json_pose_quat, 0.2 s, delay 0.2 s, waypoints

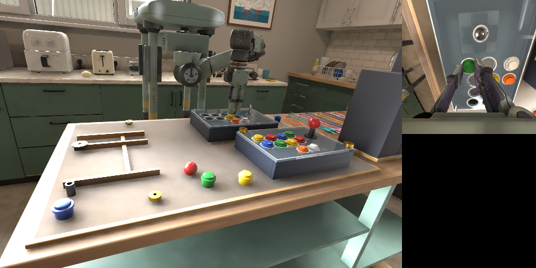R 522 91 90, 0 0 -100, 100 -8 0, 23. Base. Camera 1235 -357 305, -85 38 -38, 38 92 8
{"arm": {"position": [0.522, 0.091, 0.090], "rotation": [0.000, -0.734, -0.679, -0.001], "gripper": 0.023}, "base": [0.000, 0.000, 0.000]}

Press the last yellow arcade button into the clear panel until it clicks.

{"arm": {"rotation": [-0.002, -0.733, -0.681, 0.002], "gripper": 0.031}, "base": [-0.001, 0.000, 0.000]}
